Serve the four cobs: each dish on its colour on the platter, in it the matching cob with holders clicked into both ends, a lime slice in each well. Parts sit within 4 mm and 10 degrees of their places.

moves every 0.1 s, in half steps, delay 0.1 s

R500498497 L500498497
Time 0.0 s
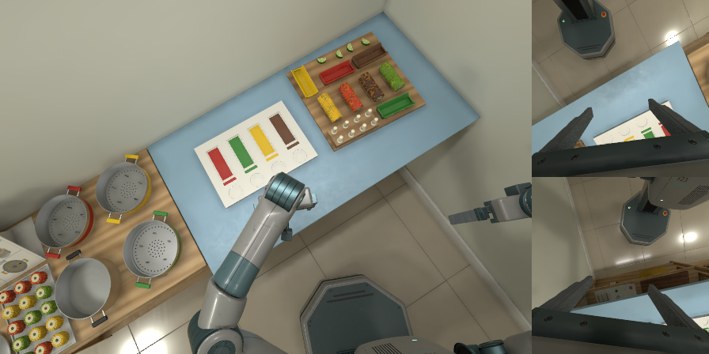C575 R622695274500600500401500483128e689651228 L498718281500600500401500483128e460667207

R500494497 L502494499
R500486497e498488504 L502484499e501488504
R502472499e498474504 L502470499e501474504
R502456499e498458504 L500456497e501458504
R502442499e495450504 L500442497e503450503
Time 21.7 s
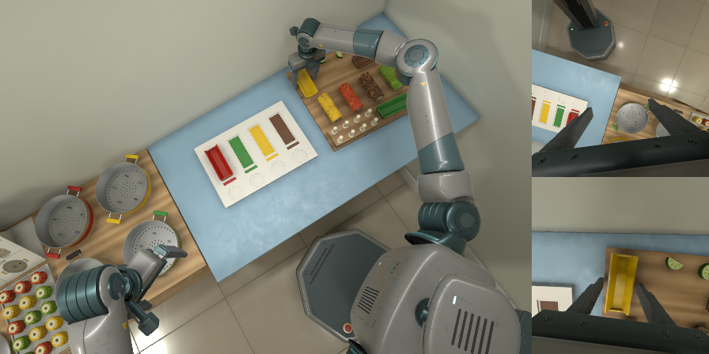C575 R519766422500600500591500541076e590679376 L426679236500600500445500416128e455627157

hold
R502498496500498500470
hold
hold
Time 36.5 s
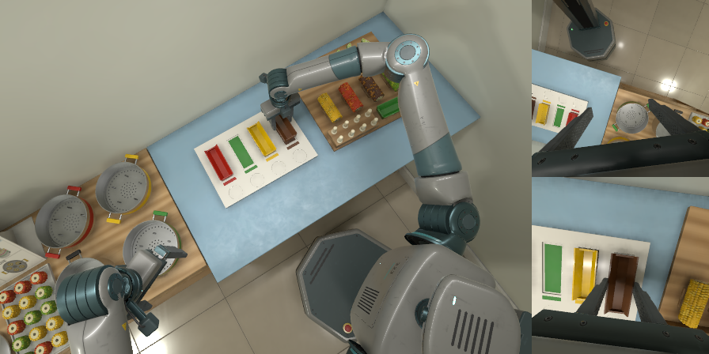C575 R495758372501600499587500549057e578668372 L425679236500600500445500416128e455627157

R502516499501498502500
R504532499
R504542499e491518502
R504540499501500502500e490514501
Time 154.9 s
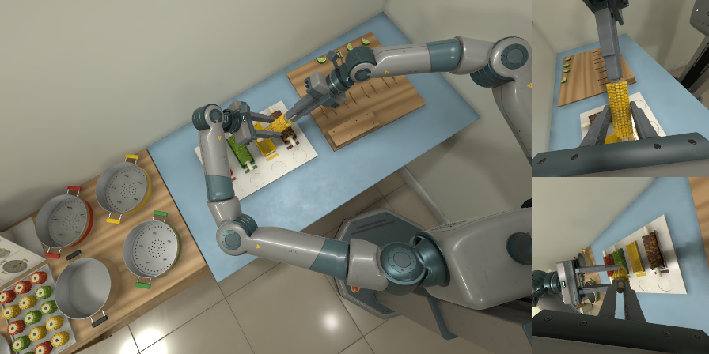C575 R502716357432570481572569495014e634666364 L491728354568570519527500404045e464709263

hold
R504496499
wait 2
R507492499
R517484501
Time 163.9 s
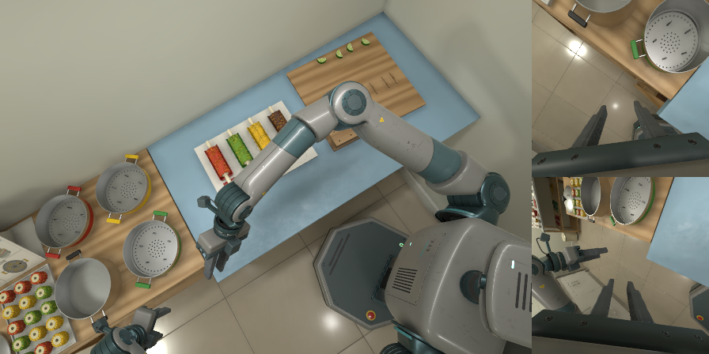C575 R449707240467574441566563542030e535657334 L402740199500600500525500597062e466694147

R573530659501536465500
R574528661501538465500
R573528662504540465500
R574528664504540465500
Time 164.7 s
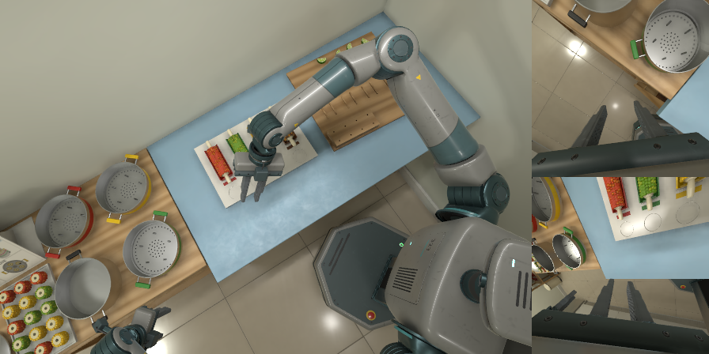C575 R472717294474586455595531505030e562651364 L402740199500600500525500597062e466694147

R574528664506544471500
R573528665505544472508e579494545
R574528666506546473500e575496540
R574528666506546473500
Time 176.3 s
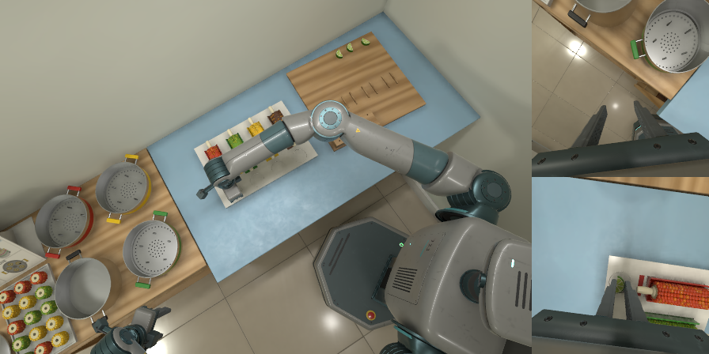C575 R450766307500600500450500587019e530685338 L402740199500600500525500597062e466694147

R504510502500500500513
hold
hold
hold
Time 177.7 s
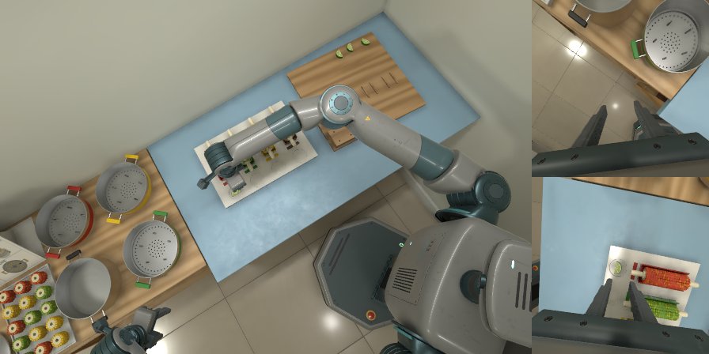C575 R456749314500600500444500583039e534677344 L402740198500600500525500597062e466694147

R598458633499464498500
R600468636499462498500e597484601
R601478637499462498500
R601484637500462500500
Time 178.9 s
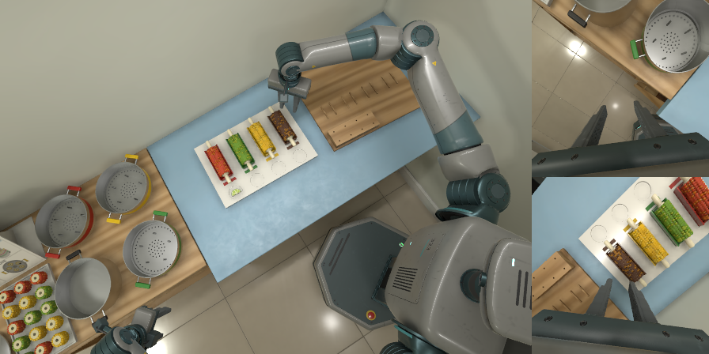C575 R504740382500600499406500533039e588674387 L402740199500600500525500597062e466695147

R601498637502464499500
R600498638502464499500
R600498638502464499500e571510515
R601500637502462499500
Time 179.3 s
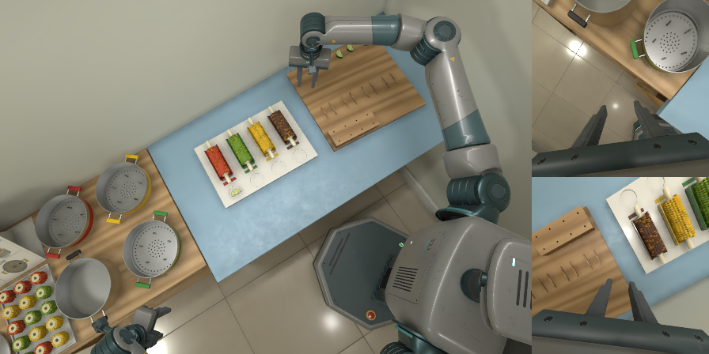C575 R521740405500600499401500512039e604678392 L402740199500600500525500597062e466695147

R601502637502462499500
R601506637502462499500
R600514636503462500500
R599524634501462502500
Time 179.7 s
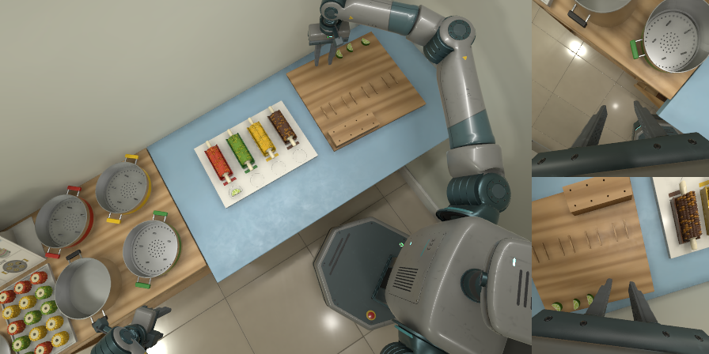C575 R537741428500600499400500490039e615680394 L402740199500600500525501597062e466695147

R594532628503464500500
R586538616502468499500
R566532591502474499500
R547524563503482500500
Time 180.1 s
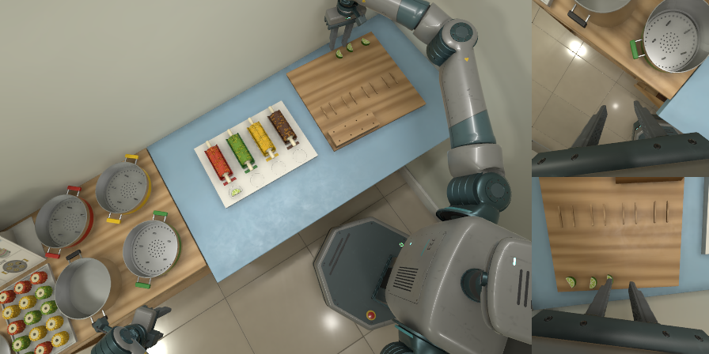C575 R553746449500600499404500470039e618683395 L402740199500600499525501597062e466695147

R525512534503488500500
R512504514
hold
hold
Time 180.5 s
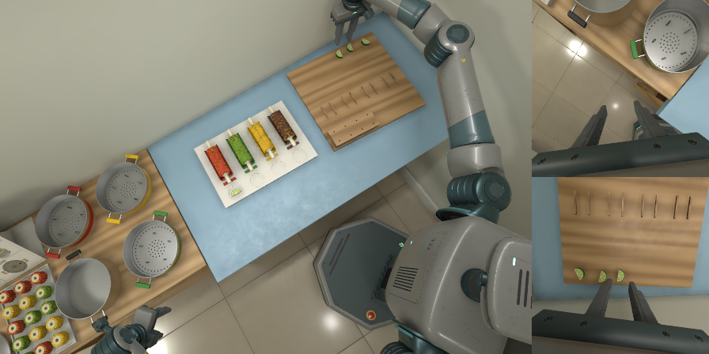C575 R557749455500600499407500464039e617685395 L402740199500600499525501597062e466695147

hold
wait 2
R500498497
R499496496
hold
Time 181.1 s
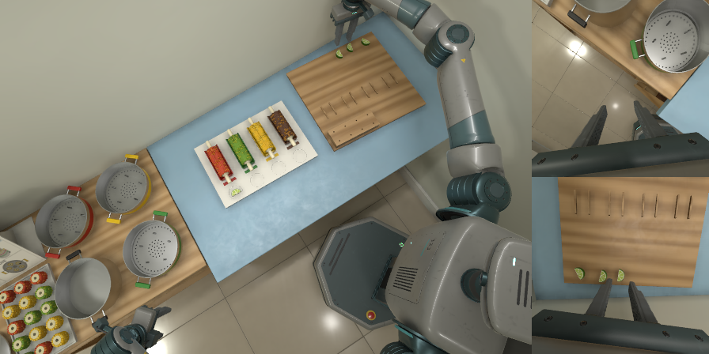C575 R557749455500600500407500464039e618685395 L402740199500600499525501597062e466695147

hold
hold
hold
R502510496
R502524496500502500500
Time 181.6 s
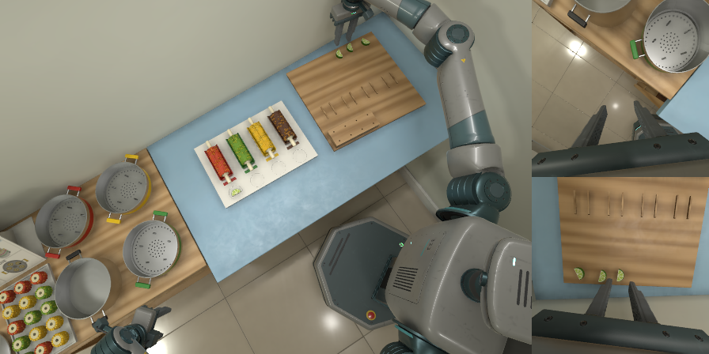C575 R557749455500600500407500464039e617685395 L402740199500600499525501597062e466695147

R502548496
R500566497501502502500e498522501
R502576496
R502572496
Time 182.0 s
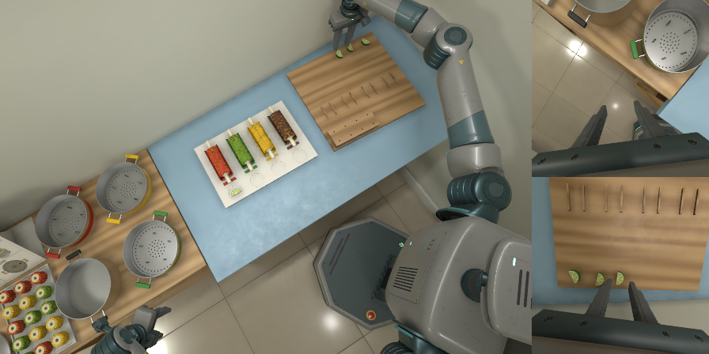C575 R557757455500600500406500465039e618688395 L402740199500600499525501597062e466695147

R502558496
R502544499
hold
R500510497
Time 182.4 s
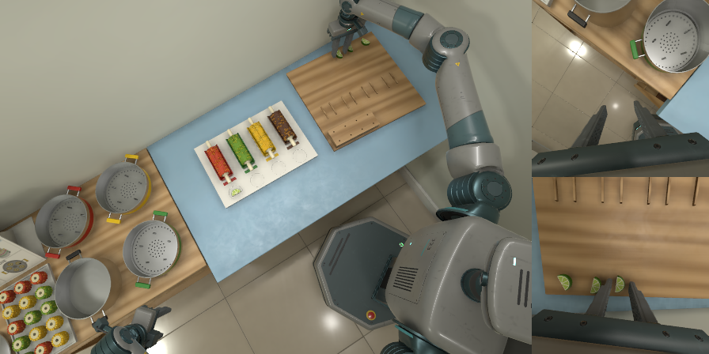C575 R557767455500600500406500465039e618692395 L402740199500600499525501597062e466694147

hold
hold
hold
R502498499500500500497
hold
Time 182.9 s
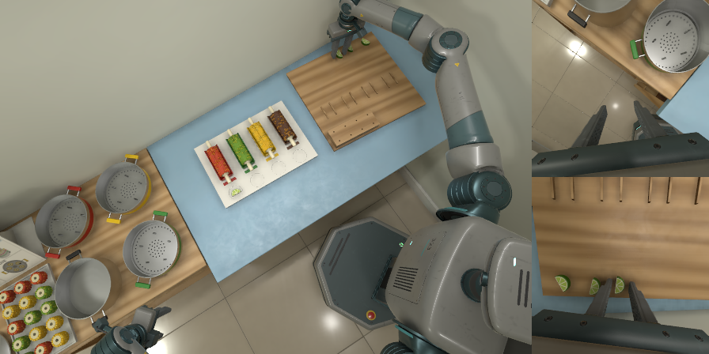C575 R557768454500600500406500465039e618692396 L402740199500600499525501597062e466694147

R502498499500500500497
hold
R502498499500500500497
hold
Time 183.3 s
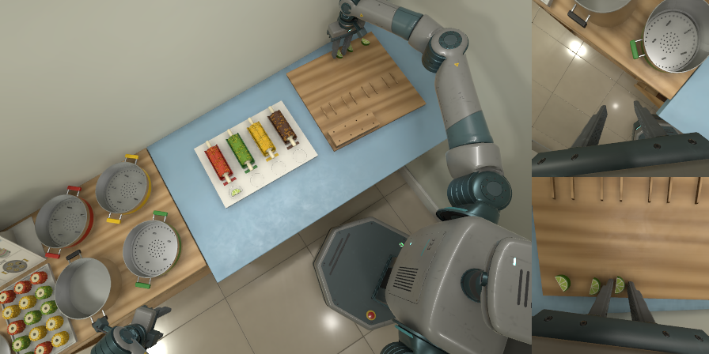C575 R557768455500600500406500465033e618692395 L402740199500600499525501597062e466694147

R502496496500500500497
R502496496
R503496497500500500497
R502498499
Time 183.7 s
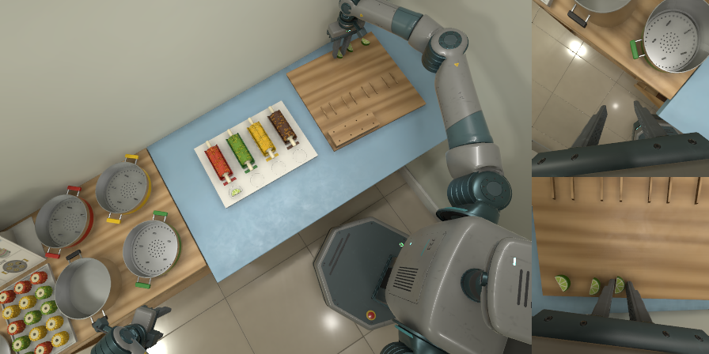C575 R557768454500600500406500465027e618692396 L402740199500600499525501597062e466694147

R502498499500500500497
hold
R502498499500500500497
hold
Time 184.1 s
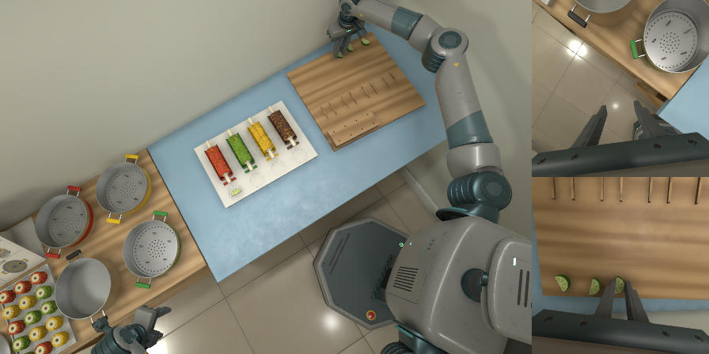C575 R557768455500600500406500465021e618692395 L402740199500600499525501597062e466694147

R500498497500500500497
hold
R500498497501500502497
hold
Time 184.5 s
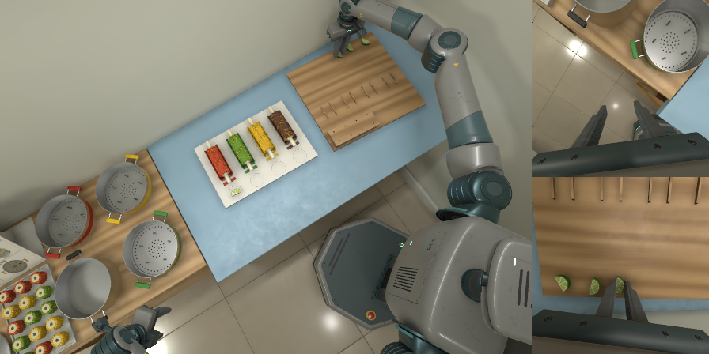C575 R557768455500600500406500465019e618692395 L402740199500600499525501597062e466694147

hold
R502498499500500500497
hold
hold
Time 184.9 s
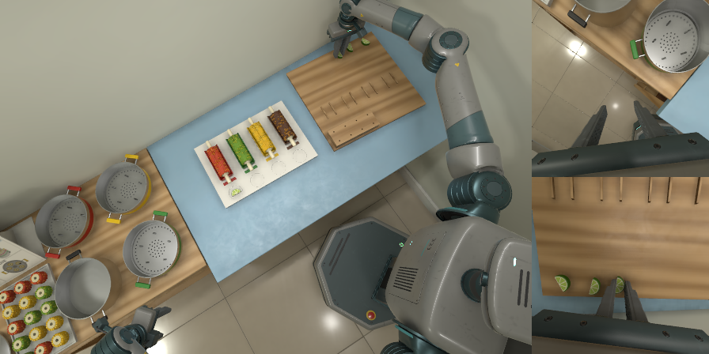C575 R557768455500600500406500465019e619692396 L402740199500600499525501597062e466694147

hold
R503480497
R503458497
R500420494500502500500
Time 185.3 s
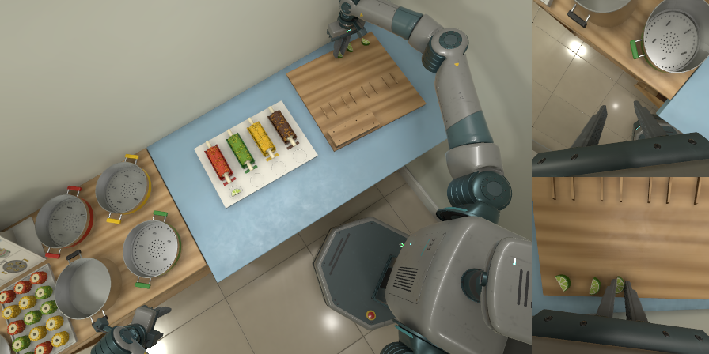C575 R557767455500600500406500465019e618692395 L402740199500600499525501597062e466694147

R495390488500504500500
R478382463500510500500
R462394432500518500500
R441414400502528499500e499460496
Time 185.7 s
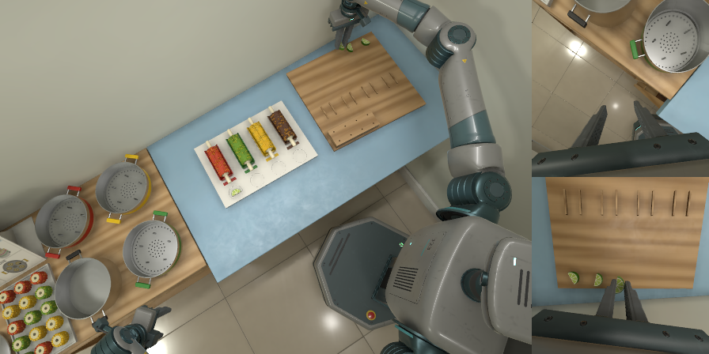C575 R555751452499600500405499468019e619687395 L402740199500600499525501597062e466694147

R427432378499534498500e488464495
R417448363499538498500
R413460355499540498500
R411472352498540501500
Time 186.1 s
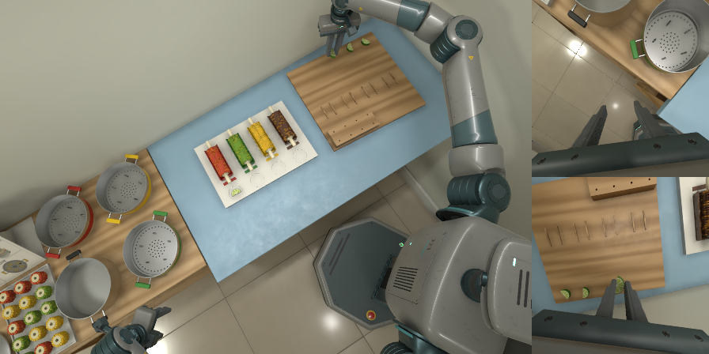C575 R542740432500600501401500487019e620680395 L402740199500600499525501597062e466695147

R411480350498540501500
R411488350498540501500e435482490
R411494350497540500500e424482486
R409496348497540500500e415478482
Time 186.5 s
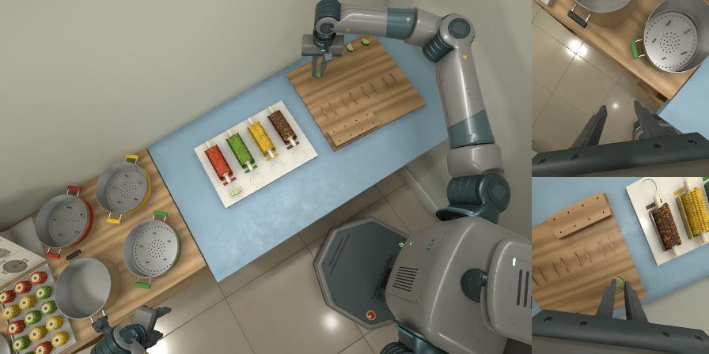C575 R527737408500600501400500510019e613678394 L402740199500600499525501597062e466695147

R409498351497540500500
R409498351498540501500
R409498351498540501500
R411500350498540501500e391482460
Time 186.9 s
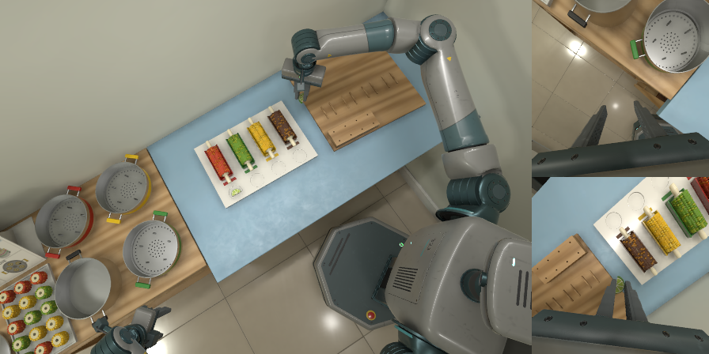C575 R512736384501600501405500533019e599674390 L402740199500600499525501597062e466695147

R412498351498540501500e386478451
R411498352498540501500
R412498354498540501500
R411502352498540501500
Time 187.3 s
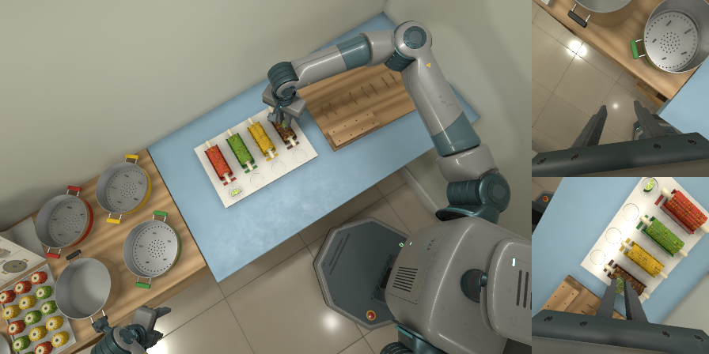C575 R496736359501600501416500553019e581670383 L402740199500600499525501597062e466695147

R412506354498542501500
R416526358498542501500e385502417
R420548366498544501500
R431578385500542503500
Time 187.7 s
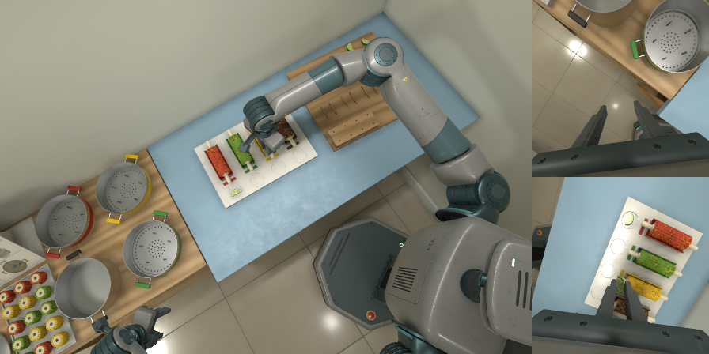C575 R481739335501600500431501572019e561669371 L402740199500600500525501597062e466695147

R445594407500540503500
R463588437500530503500
R477568462500520503500
R491540481
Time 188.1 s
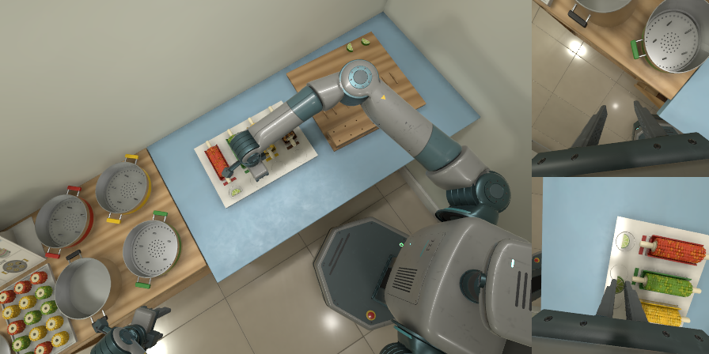C575 R472753320501600500448500585019e547674360 L402740199500600500525500597062e466695147

R499518493498506501500
R502504499
hold
hold
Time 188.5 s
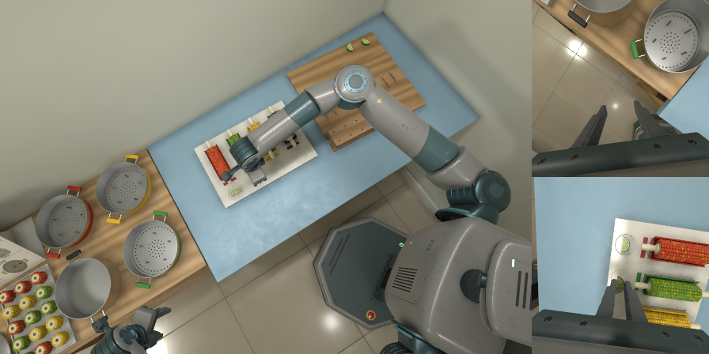C575 R471757318501600500451500587019e545677359 L402740199500600500525500597062e466694147

hold
hold
R504498502
R505498503
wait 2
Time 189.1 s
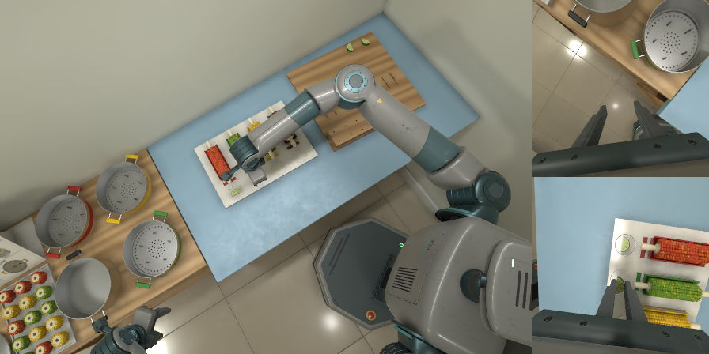C575 R471757319500600500451500587019e545677359 L402740199500600500525500597062e466695147

hold
hold
R504510502
R504524502501498502500
R504544502
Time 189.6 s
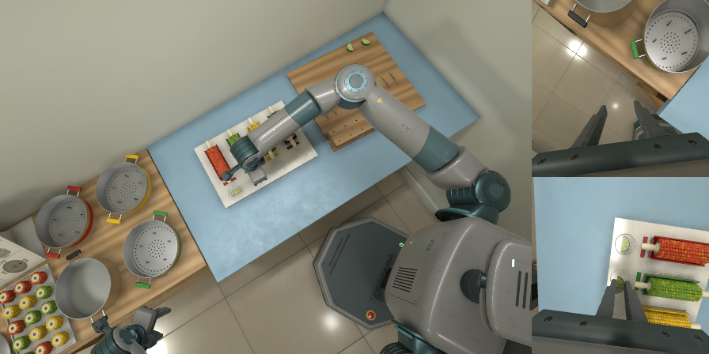C575 R471758319500600500451500587019e546678359 L402740199500600500525500597062e466695147

R503554500
R503552500
R503540500
R503522500
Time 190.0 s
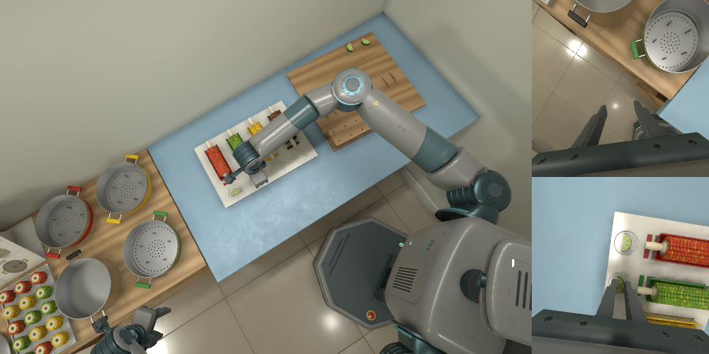C575 R471766319500600500450500587019e545682359 L402740199500600500525500597062e466695147

R503510500500500500514
hold
hold
hold
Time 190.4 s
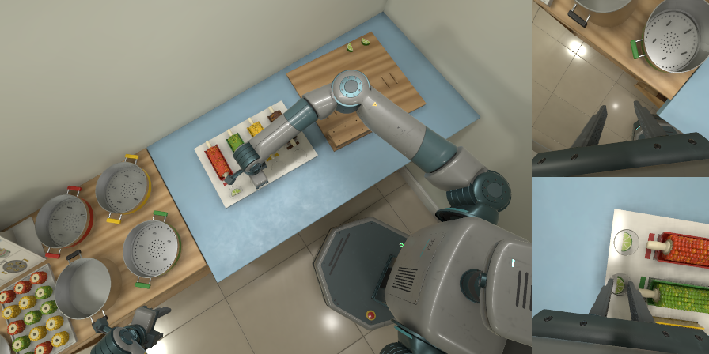C575 R471768319500600500450500587033e545684359 L402740199500600500525500597062e466694147

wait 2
R504480502
R504458502
R507422508500498500500e507454499
R514396517500494500500
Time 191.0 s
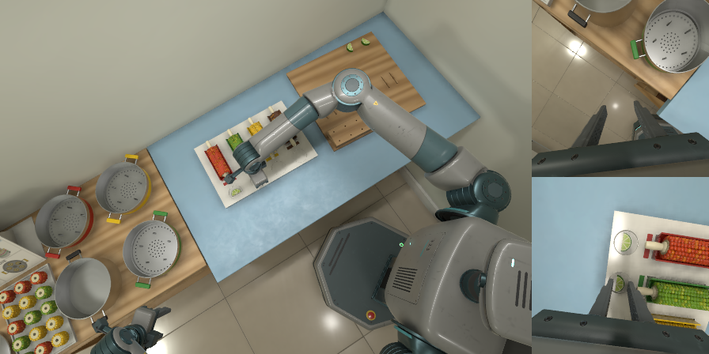C575 R471765319500600500450500587033e545683360 L402740199500600500525500597062e466695147

R532392546500488500500
R554408577500480500506
R575428610500472500500
R589444629500466500500
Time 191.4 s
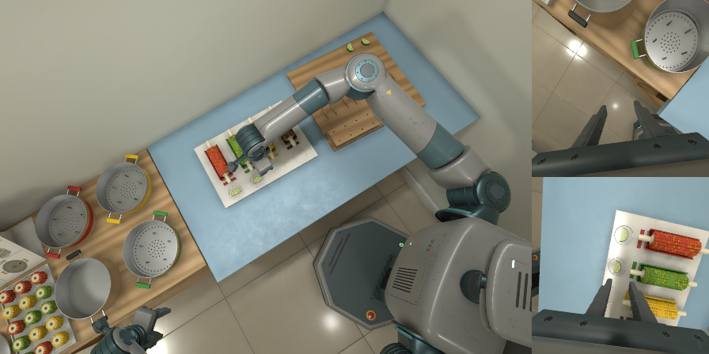C575 R477748327500600501443499582039e551673364 L402740198500600500525500597062e466694147

R597458638500464500500
R600470641499462498500
R600478641499462498500e616506569
R600484644502462499500e614510560
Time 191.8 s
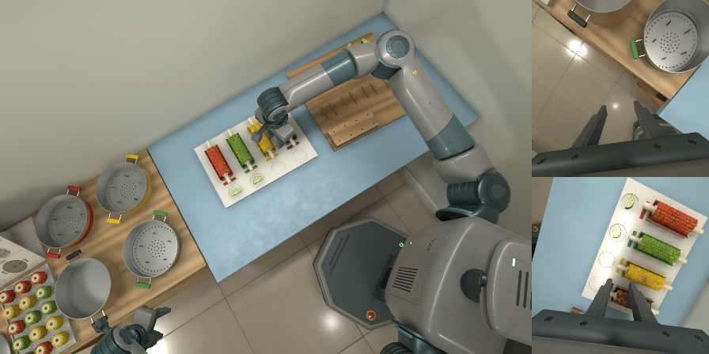C575 R492742350499600500427499569039e570671378 L402740199500600500525500597062e466694147

R600490644502464499500e613514553
R601496646502464499500e612516546
R601498646502464499500
R601498646502462499500
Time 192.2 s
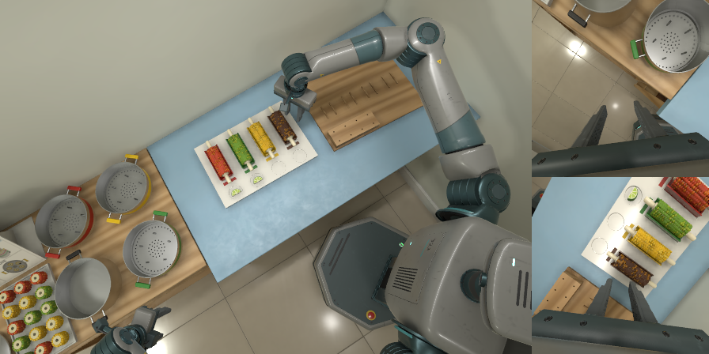C575 R508740374499600500414499552039e591673388 L402740199500600500525500597062e466695147

R600498644502462499500
R600498644500462500500
R600500644500464500500e580518515
R601500643502464499500e573514511
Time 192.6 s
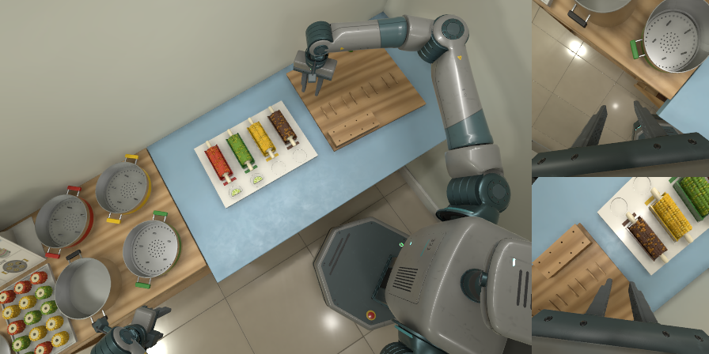C575 R524740398499600500405499532039e609677393 L402740199500600500525500597062e466695147

R601498643502462499500e562512507
R598498643502462499500e554514504
R600502644502462499500e540514503
R600506644502462499500e530512501
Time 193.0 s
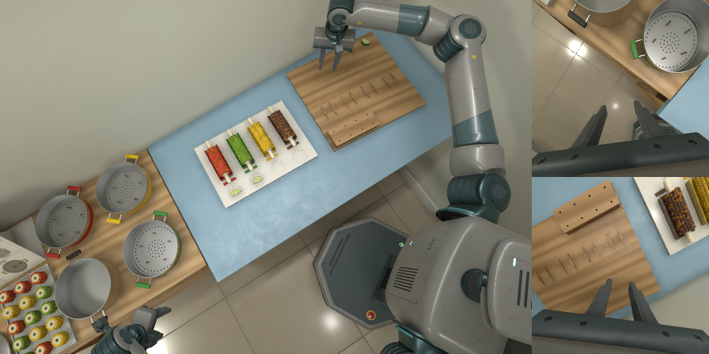C575 R541740422499600499401499511039e621679395 L402740199500600500525501597062e466695147

R598514643503462500500
R597522641503464500500
R593532634503464500500
R585538625503468500500
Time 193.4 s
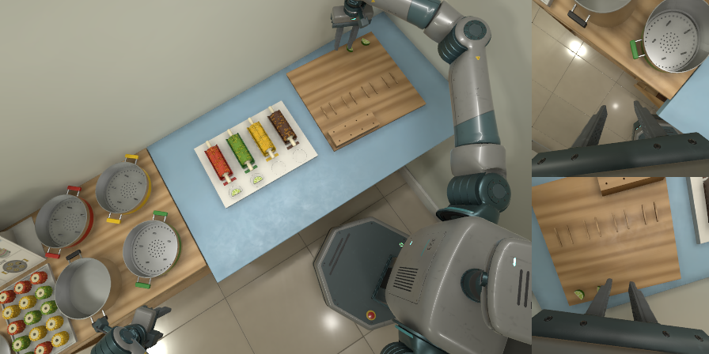C575 R557743446499600499401499489039e626682395 L402740199500600500525501597062e466695147

R566534596504474499500
R546524568504482499500
R526512536504488499500
hold
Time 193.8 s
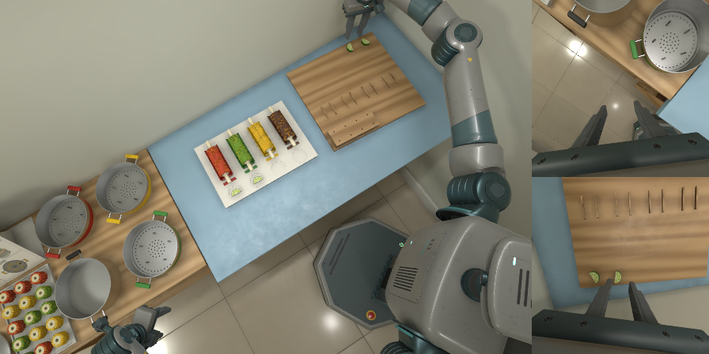C575 R568749462499600499403499475039e622685395 L402740199500600499525501597062e466695147

hold
hold
hold
hold
hold
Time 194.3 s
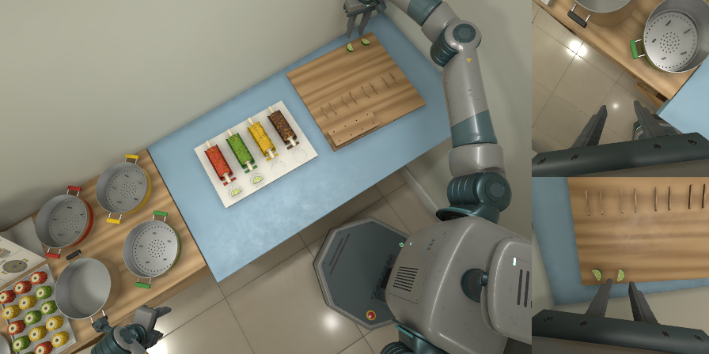C575 R569749463499600500404499473039e622685395 L402740199500600499525501597062e466695147

R497496497
hold
hold
R499498496
hold
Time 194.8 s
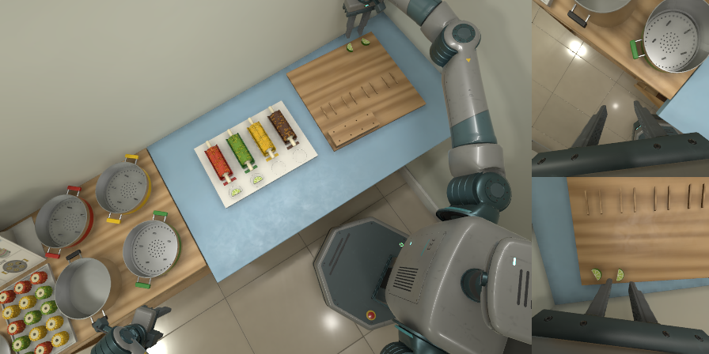C575 R568749463499600500404499474039e621685395 L402740199500600499525501597062e466695147

R502498496
hold
R503502497
R502512496500502500500
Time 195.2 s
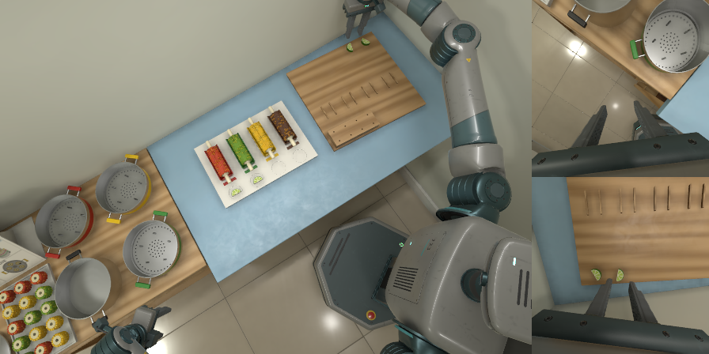C575 R568749463499600500404499474039e622685395 L402740199500600499525501597062e466695147

R502530496499504498500
R502554496499508498500
R502572496499508498500
R502576496500508500500
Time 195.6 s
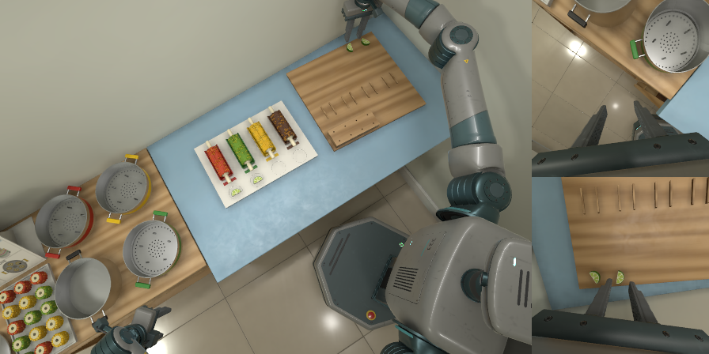C575 R568755462500600500403500476039e621687395 L402740199500600499525501597062e466695147

R502566496
R503552497
R502534499
R500518497
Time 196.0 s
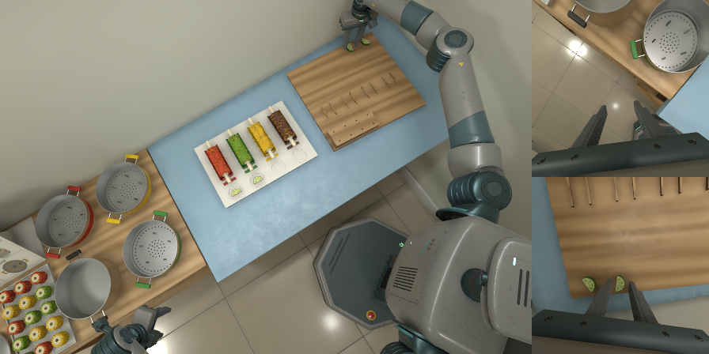C575 R569767462500600499402500479039e621692396 L402740199500600499525501597062e466695147

R500506497
hold
hold
R503496497500500500497
hold
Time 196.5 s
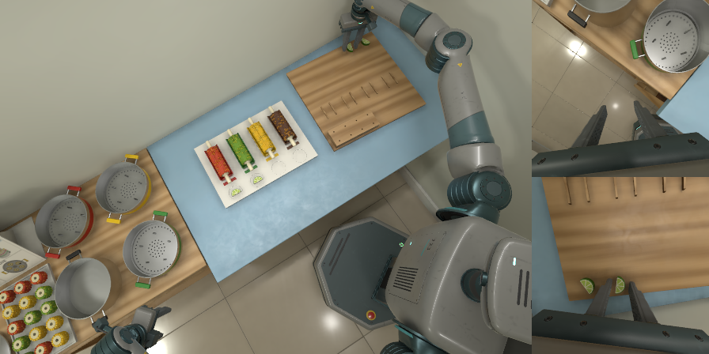C575 R568768462500600500402500479039e621693396 L402740199500600499525501597062e466695147

hold
R500498497500500500497
hold
R500498497500500500497
